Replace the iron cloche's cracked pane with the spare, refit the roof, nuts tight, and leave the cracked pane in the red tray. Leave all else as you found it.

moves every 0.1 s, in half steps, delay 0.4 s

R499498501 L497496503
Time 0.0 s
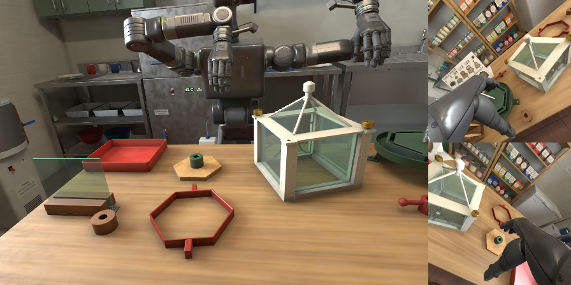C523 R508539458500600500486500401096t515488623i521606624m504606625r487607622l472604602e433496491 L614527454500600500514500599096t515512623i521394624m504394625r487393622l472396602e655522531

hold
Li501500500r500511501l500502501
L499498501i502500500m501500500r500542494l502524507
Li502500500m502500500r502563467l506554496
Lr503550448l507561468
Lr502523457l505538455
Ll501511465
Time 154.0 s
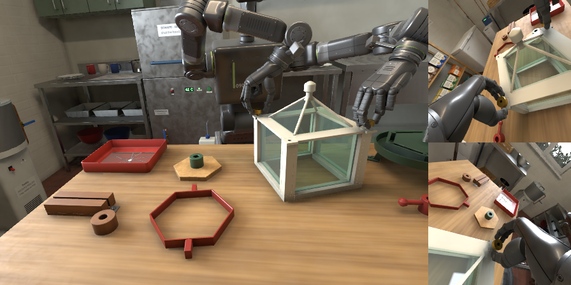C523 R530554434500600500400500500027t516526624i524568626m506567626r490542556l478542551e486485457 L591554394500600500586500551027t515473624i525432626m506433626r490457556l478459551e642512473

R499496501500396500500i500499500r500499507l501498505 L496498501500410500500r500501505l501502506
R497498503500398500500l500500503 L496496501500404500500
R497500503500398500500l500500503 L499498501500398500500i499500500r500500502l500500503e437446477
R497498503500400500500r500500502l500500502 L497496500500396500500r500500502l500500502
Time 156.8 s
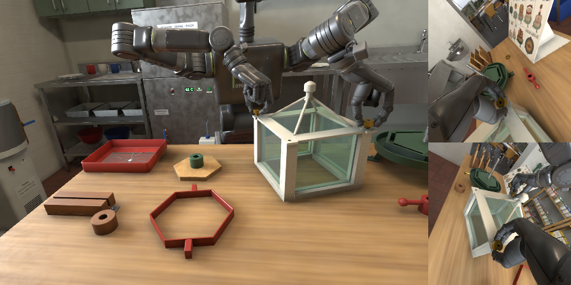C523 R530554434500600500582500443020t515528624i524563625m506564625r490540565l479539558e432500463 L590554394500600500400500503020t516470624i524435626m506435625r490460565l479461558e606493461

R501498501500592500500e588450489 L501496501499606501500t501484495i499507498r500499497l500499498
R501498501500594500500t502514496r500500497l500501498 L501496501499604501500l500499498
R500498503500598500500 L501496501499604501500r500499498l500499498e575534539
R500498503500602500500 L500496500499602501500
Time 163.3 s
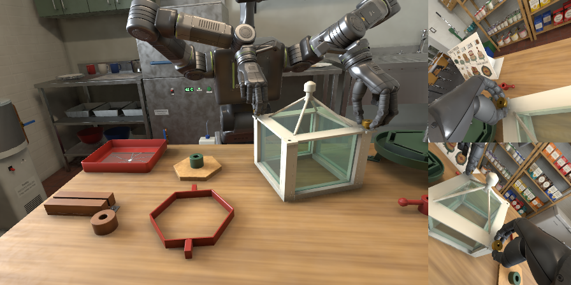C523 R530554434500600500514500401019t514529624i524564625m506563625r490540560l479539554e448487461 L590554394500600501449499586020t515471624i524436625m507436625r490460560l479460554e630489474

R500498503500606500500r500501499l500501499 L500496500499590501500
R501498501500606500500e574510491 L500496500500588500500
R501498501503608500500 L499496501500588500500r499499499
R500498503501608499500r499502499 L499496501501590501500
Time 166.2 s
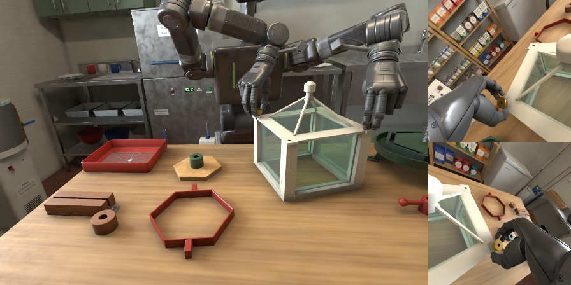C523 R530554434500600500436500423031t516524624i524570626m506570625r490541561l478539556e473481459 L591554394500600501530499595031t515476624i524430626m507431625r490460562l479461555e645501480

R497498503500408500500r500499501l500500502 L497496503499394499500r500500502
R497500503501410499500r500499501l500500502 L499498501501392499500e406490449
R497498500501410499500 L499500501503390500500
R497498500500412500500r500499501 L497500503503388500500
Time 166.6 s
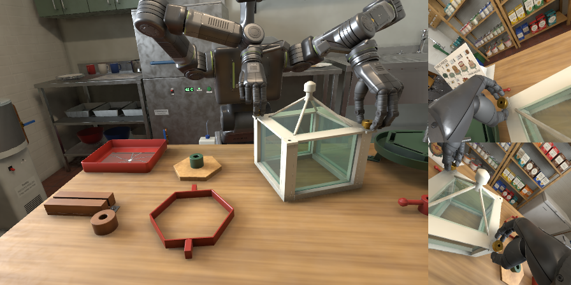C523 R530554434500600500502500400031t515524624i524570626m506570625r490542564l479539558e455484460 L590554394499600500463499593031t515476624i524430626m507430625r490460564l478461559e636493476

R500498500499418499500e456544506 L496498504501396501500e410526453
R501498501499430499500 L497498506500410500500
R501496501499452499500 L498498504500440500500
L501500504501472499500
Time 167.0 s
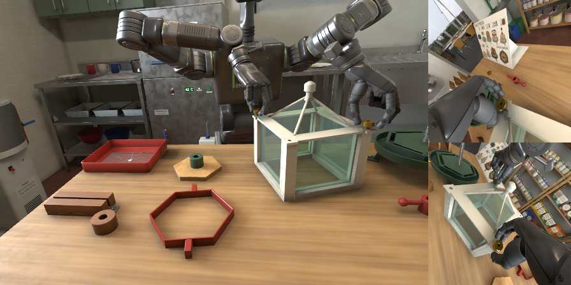C523 R530554434499600501553501415031t515524624i524570626m506570625r490541565l478539560e439493463 L591554394500600500415500552031t515476624i524430626m507430625r490460566l478461559e619490467

R501498501500494500500
hold
R500498503
Rt500504500i499495500m500496500 Lt500497500i499506499m500504500
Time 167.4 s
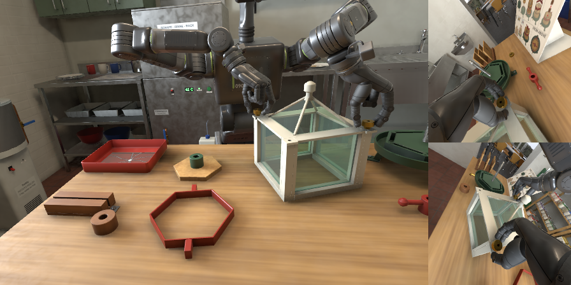C523 R529554433500600500587500451031t515524624i524570626m506570625r490540566l479539560e432501463 L590554394500600500400500492031t515476624i524430626m507430625r490460566l478461559e605495460

R500498503500502500500t500505500i499494500m500495500 L501498501500504500500t500496500i499507499m500505500
R501498501500504500500t500505500i500494500m500495500 L501498501499506501500t500496500i500506500m500505500
R501498501500506500500t500505500i500494500m500495500 L501496501499508501500t500496500i500499500m500505500
R501498501500510500500t500502499i500498499m500499499 L500498503500512500500t500501500i500501500m500501500
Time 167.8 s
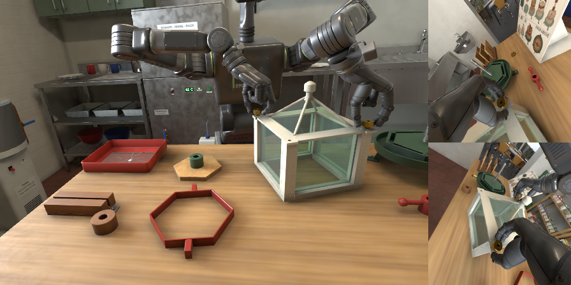C523 R530554434500600500587500452031t515524624i524570626m506570625r490540566l479539560e432501463 L590554394500600500400500491031t515476624i524430626m507431625r490460566l478461559e604495459

R500498503500522500500t501508497i499496498m500498498r500500498l500500498 L500498503500528500500t500495499i499504499m500503499
R500500503500540500500t502514496i499494498m500495498r500500497l501500497 L500498503500550500500t500489497i499506498m499505497r500500497l501500497e533476521
R501498504499562501500t502516496i499492498m500494498r500500497 L501496501499578501500
R503498503499578501500r500500497l501501497e548448496 L501496501500598500500t500489497i499506498m500505498r500500497
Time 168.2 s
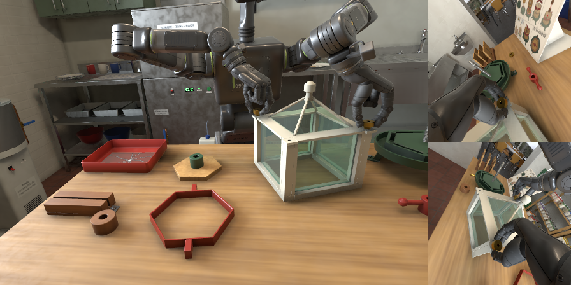C523 R530554434500600500586500449021t515528625i524564626m506564626r490540566l479539560e432501463 L590554394500600500400500495023t515472624i524434626m507436626r490460566l478461559e605495460

R501498501500588500500i498491498m500493498r500500497 L501496501500608500500r500500497l501499497
R501498501500592500500t503514496r500500497l500500498 L501496501499608501500e593502547
R501498501500592500500r500500497l500500498 L501496501499606501500t500489497m500506498r500500497
R501498501500594500500e595456488 L501496501499604501500t501488497i499507499r500499497l500500498e583522545
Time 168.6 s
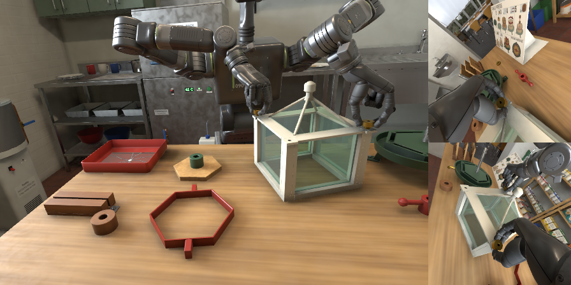C523 R529554434500600500566500425019t514530624i524564626m506564625r490540563l479539557e434497463 L590554394500600500406500535020t515471624i523436625m506436625r490460563l479461557e612491464

R501498501500598500500i499492497r500501497l500501498 L501496501500604500500t501487497m500507498l500500498
R501498501500600500500 L499496501499602501500t501485496i499508498r500499498
R500498503500602500500e599482492 L499498501499596501500r500499498l500499499
R500498503500604500500t504516496m500494498r500501499l500501498 L499498501499594501500l500499499
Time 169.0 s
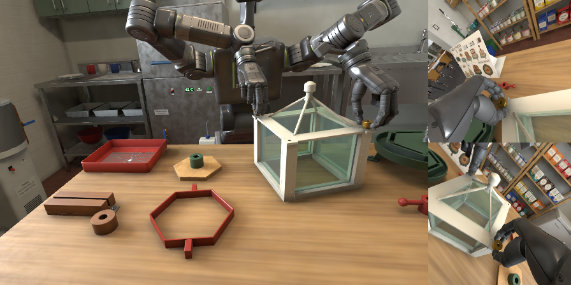C523 R530554434500600500518500402019t514530624i524564626m506563625r490540560l479540555e448487461 L590555394500600500446500584020t515471624i523436625m506436625r490460560l479460554e630491473

R500498503501604501500 L499496501500590500500t500485496r500499499
R499498501501606499500e574510491 L499496501500588500500
R499498501501608499500m500494497r499501499 L499496501500588500500
R499498501501608499500 L499498501499590501500m499507497r499499499l500499499e483544467
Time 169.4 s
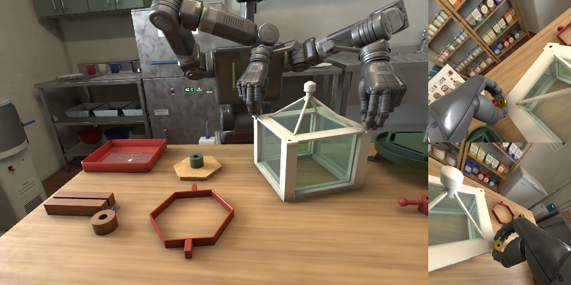C523 R530554434500600499445499417019t514529624i524563625m506563625r490541557l478541552e467481460 L590555394500600500520500598020t516471624i523436625m507437625r490459557l479459552e643499479

R499500501501608499500 L499498501499594501500
R499498501501606499500 L499496501497594500500
R499498501501596499500e520520489 L499498501499586499500
R499498501500578500500 L497496503500570500500
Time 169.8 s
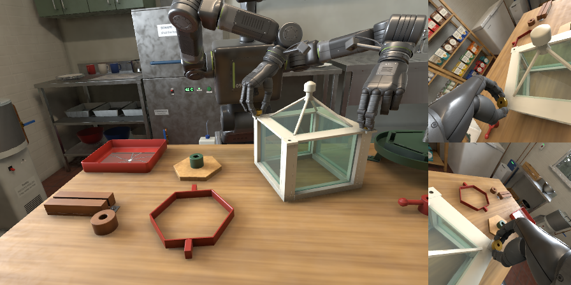C523 R530554434500600499403500474019t515530624i524564625m506563625r490542556l478541551e481482458 L590555394500600501572500569020t516471624i524436625m507436625r490458557l478459551e646509478

R499498501500548500500 L498496504500542500500
hold
L498496504500504497500
hold
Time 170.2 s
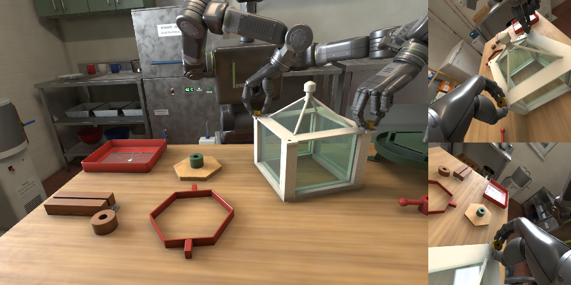C523 R530554434499600500409499541019t515530624i524564625m506564625r490542556l478542551e487486456 L590555394499600500599501516019t516470624i524436626m506437625r490457556l478458551e638516469

hold
hold
hold
R497498503 L496496504
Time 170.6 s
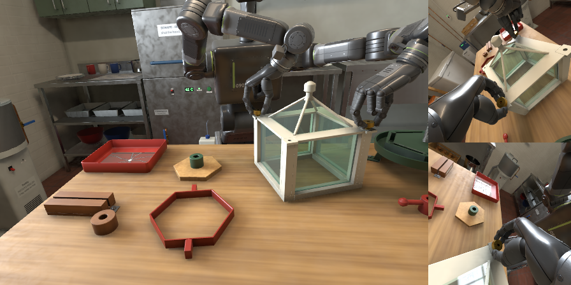C523 R530554434499600500416499553019t515530624i524564625m506564625r490542556l478542551e488487455 L590555394499600500600501504019t515470624i524436626m506437625r490457556l478458551e633517465

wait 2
R497498503499498499500t503511497i499494499m500496499r500501500 L497494503500498500500t500490497i499506498m500505498
R497498503499492499500t501503500i500498500m500499500r500501500 L497494503500492500500t500497499i500502499m500501499
R497496503500476500500t500499500i500501500m500501500r500499500 L497496503500478500500t500501500i500499500m500499500e518492513
R497498503500456500500t500499500m500501500r500499500 L497496503500460500500t500501500i500498500m500498500
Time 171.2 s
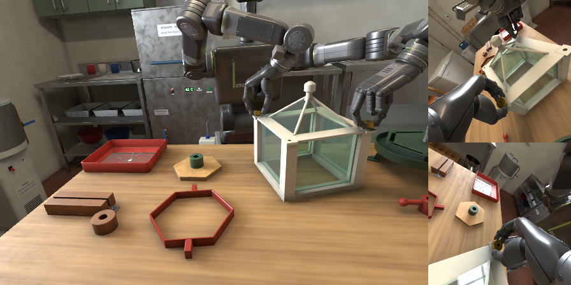C523 R530554434499600500415499553019t515530624i524564625m506564625r490542556l478542551e487487455 L590555394500600500600500504019t515470624i524436625m506437625r490457556l478458551e633516465

R497498503500428500500t500499500i500502500m500502500 L500496503500436500500t501501500i500497500m500498500
R497498503500408500500t499498500i500503500m500503500e487482509 L500496503499418499500t501502500i500497500m500497500
R497498503500394500500t499496500i500504500m500505500r500500502l500499501 L498496504499408499500t501504500i500496500m500496500r500501502l500501501
R497498503500392500500m500503500r500500504l500499503 L496496504500408500500t500503500r500501504l500502504e530456541
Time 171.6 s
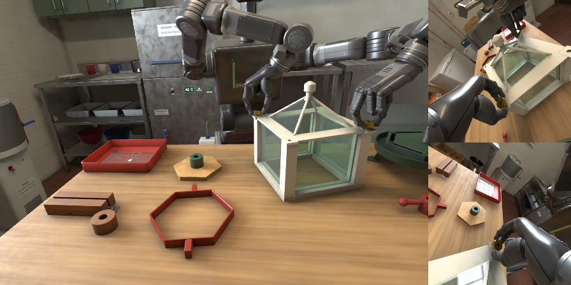C523 R530554434500600500413500550020t515529625i525564626m506564625r490543556l478542551e487487456 L590555394500600500600500507021t515472624i524436625m506436625r490457556l478458551e635516466

R496498501500394500500i499502500r500499503l501498504e452482510 L496498501501410501500l501503504
R497498500500394500500r500499506l501499505 L497498500500410500500m501499500r500501506l501501505
R499496501500396500500l500499503 L497494500500410500500r500500504
R498498504500396500500r500500504l500500502 L497498503500410500500r500499503l500500503
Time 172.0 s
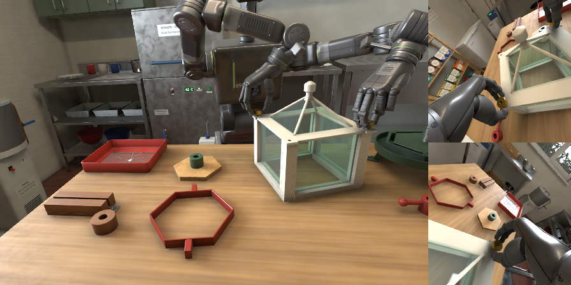C523 R530554434500600500400500491027t515526625i524568626m506568625r490542557l478541551e484484457 L591554394501600500582499558028t515475624i524432625m506432625r490458556l478458551e645511475

R499498501500396500500r500500502l500500502e411506510 L496498501500404500500r500500502
R497498500500396500500r500500502 L499498501500398500500l500500502
R496498501500402500500l501500502 L499496501500396500500e428456466
R497498503500406500500 L499496501500396500500r500501501l501500501
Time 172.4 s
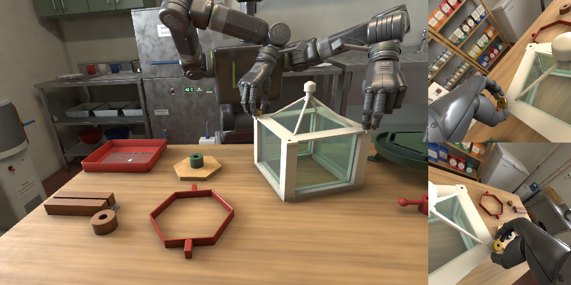C523 R530554434500600500432500427031t515524625i524570626m506569625r490540563l478539556e473481459 L590554394500600501534499594031t515476624i524430625m506430625r490459563l478461557e645500480

R499498501500408500500 L496496501500394500500
R499498501501408499500 L497498503501390499500r500501501e401488450
R499498501501410499500 L497500503501390499500
R499498501500412497500e440546512 L497498503501388499500
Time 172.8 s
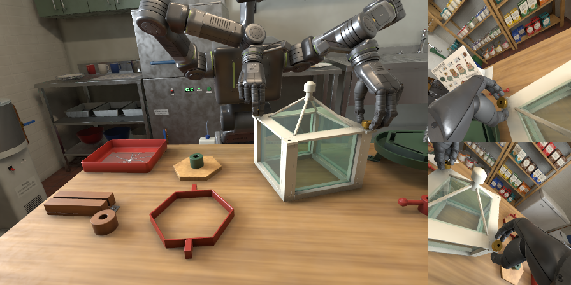C523 R530554434499600500496500400031t515523625i523570626m506569625r490540565l478539558e454484461 L590554394499600501468499595031t515476624i524430625m507430625r490459565l478461559e635491476

R499498501499420499500 L496500504501398499500
R500498500499432499500 L498498504501414501500
R500498500500458500500 L500500503501446501500
R501498501500482500500
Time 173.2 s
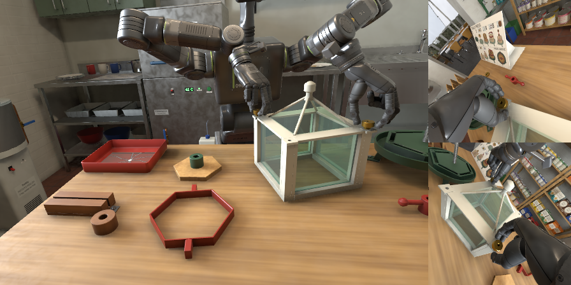C523 R530554434499600501549501413031t515523625i523570626m506569625r490540566l479539559e438494463 L590554394500600500418500557031t515476624i524430625m507430625r490460566l479461559e617488467

hold
L501496504
hold
hold
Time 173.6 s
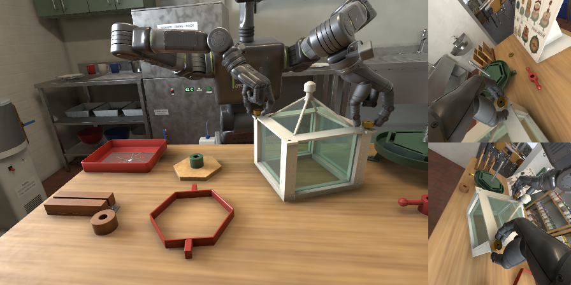C523 R529554433500600500586500448031t515523625i523570626m506569625r490540566l479539559e432501463 L590554394500600500400500495031t515476624i524430625m507430625r490460566l479461559e604494460

hold
L503500500
R503498503
hold
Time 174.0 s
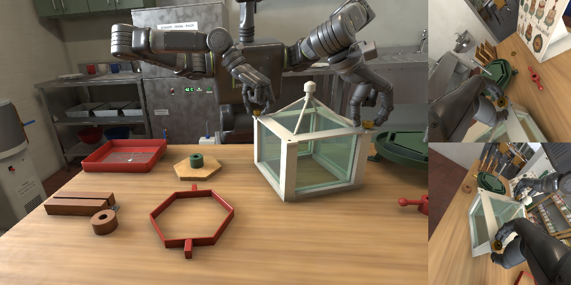C523 R529554434500600500588500452031t515523625i523570626m506569625r490540566l479539559e432501463 L590554394500600500400500491031t515476624i524430625m507430625r490460566l479461559e603494460

hold
R501498501
hold
Rt500507500i500494500m500495500 Lt500495500i500505500m500505500
hold
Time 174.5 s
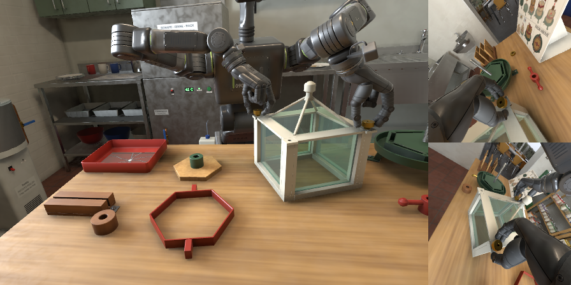C523 R530554434500600500588500452031t515523625i523570626m506569625r490540566l479539559e432501463 L590554394500600500400500491031t515476624i524430625m507430625r490460566l479461559e603495459

Rt500507500i500494500m500495500 Lt500495500i500505500m500505500
Rt500501499i500495499m500495500 L501498501t500495500i500505500m500501500
Rt501511497i499494499m500496499r500500499 Lt500500499i500501500
Rt502521493i499490497m500492496r500500497l500500498 Lt501491497i499504498m499505498r500500499l500500499
Rt503529489i498487495m499489494 Lt502481494i498508497m499510496r500500497l500500497
Rr500500497l501500497 Lt503474491i498513496m499513495
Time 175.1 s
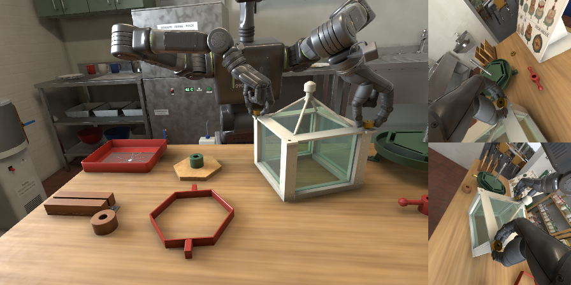C523 R530554434500600500588500452022t515528625i524565626m506565625r490540566l479539559e432501463 L590554394500600500400500491024t515472624i524434625m507434625r490460566l479461559e603495459

R501498501500504500500i498486495m499489495r500500497 L500498503499506499500r500500497l501499497e499496501
R501496501500514500500l501501498 L501498504499518499500m500512495r500500497l501499498e507486507
R501496501500530500500r500500497l500500498 L503498503500536500500t502476491i498513496l501499498e531490512
R501498501499548501500 L503498503501560501500r500500497l500500498
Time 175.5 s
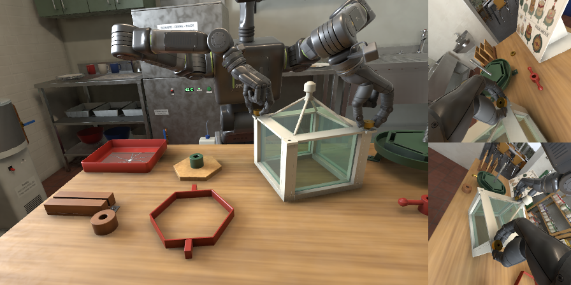C523 R530555434500600500588500452018t515530624i524563625m506563625r490540563l479539557e432501463 L590555394500600500400500491019t515470624i523436625m506436625r490460564l479461557e603495459

R501498501499560501500t504527490r500501497l500500498 L503498503500576500500l500500498
R501498501499566501500 L503498503499584501500r500499497l500500498
R501498501500570500500e546460493 L503498500499586501500
R501498501500570500500r500501498l500501498 L503496500499584501500t499475491l500499498
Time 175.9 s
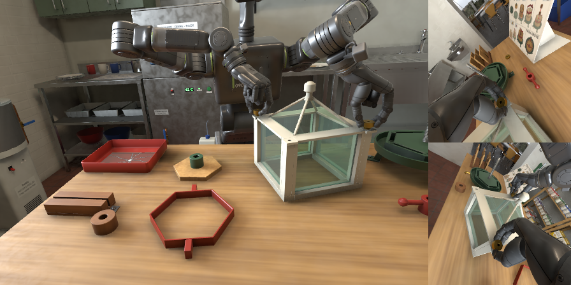C523 R529555434500600501580500440017t514530624i525563625m506563624r490540560l479540554e432499463 L590555394500600500400500508018t516469624i524436625m506436625r490460561l479460555e606493461

R501498501500570500500 L500496500500584500500
R501498501500570500500e568462491 L500498500500582500500t494475490m500509496r500499499
R501496501500570500500r499501499l500501499 L501498501499580501500t492476490l500499499
R500496500500572500500 L501498501499578501500e561524533
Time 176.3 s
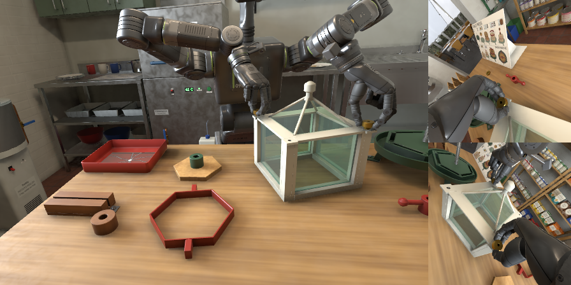C523 R529555434500600500551500414017t514530624i525563625m506563624r490541558l479540553e439492463 L590555394500600500416500555018t519470624i523436625m506438624r490459558l479460553e620490467

R499498501500484500500t508527490i496487495m500488495 L499498501500482500500t490476491m501508497r499499499
hold
Rt512527490i497488496m500486495r500501500 Lt489475490m501506497r500499499
Lm500509496
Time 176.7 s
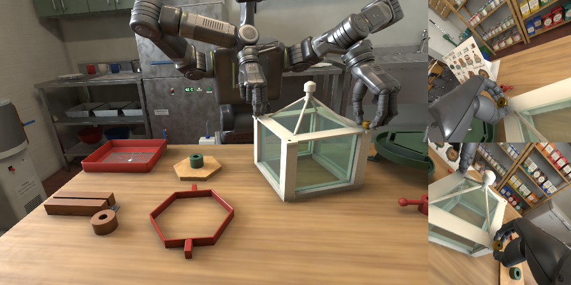C523 R530555434500600500500500400017t511531624i525562625m506564625r490542556l478541551e451485461 L590555394500600500464500593017t522469624i523436625m505439624r490458557l478458551e634493474

Ri497485495m500489495
R501498501500504500500 Lt496484495i499508498m500506498
R500498503500520500500 Lt499496499i500502500m500501500
R500498503500534500500 Lt500501500i500499500m500499500
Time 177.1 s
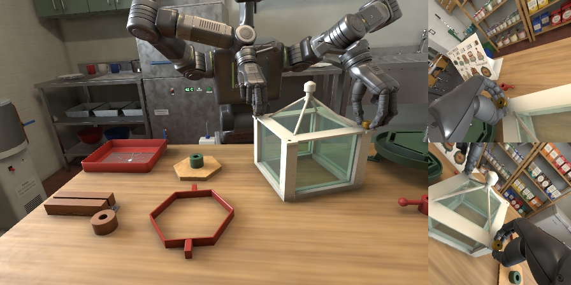C523 R530555434500600500513500401018t514530624i524563625m506563625r490543556l478542551e449486461 L590555394500600500451500587018t517470624i523436625m506437625r490458556l478458550e632493473

R500498503500542500500 Lt500501500i500499500m500498500
R499498501500538500500e540482499 Lt499501500i500498500m500498500
R499498501500524500500 Lt499501500i500497500m500497500
Lt499506499i500493499m501493500r500501502l500501501
